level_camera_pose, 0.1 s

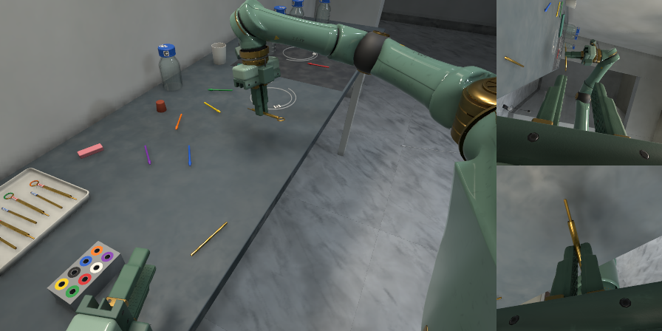R 34 420 702, 14 98 -16, 77 0 64, 6. L -146 390 237, 15 0 99, -1 -100 0, 30. Camera 517, 0 66 75, 100 0 0
R508605426514598484577500564006 L463598309515500599499400500030

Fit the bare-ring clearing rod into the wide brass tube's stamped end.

R514609436516598487567499574000
